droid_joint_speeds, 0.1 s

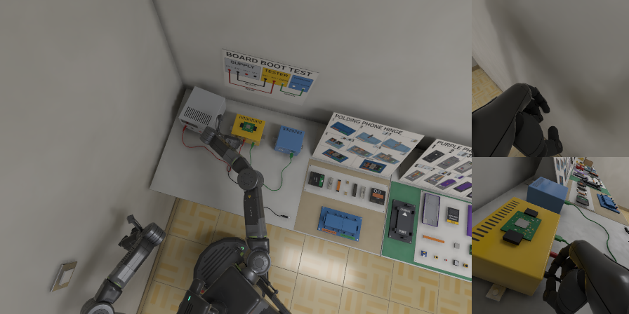R joints 106 44 -119 47 -100 104 -19, 535 -572 31, 13 -29 -95, -91 -42 0, 0, tips 16 37 106, 18 56 108, 7 45 63, -10 44 56, -22 42 51. L joints 132 12 -112 100 -92 105 -1, 524 98 178, 50 1 -87, 1 -100 0, 14, tips 17 -26 107, 17 -67 108, 7 -43 74, -10 -40 66, -22 -39 60. Torso joints 186. Base. Camera 208 -244 1416, 18 -19 -97, -71 -71 0

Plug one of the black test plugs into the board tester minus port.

[-0.01, -0.01, 0.00, -0.02, 0.00, 0.00, -0.01, 1.00, 0.000, 0.000, 0.000, 0.000, 0.000, 0.000, 0.000, 0.000, 0.000, 0.000, 0.000, 0.000, 0.000, 0.000, 0.000, 0.00, 0.00, 0.00, -0.01, 0.00, 0.00, -0.01, 0.85, 0.000, 0.000, 0.000, 0.000, 0.000, 0.000, 0.000, 0.000, 0.000, 0.000, 0.000, 0.000, 0.000, 0.000, 0.000, 0.000, 0.000, 0.000, 0.00]
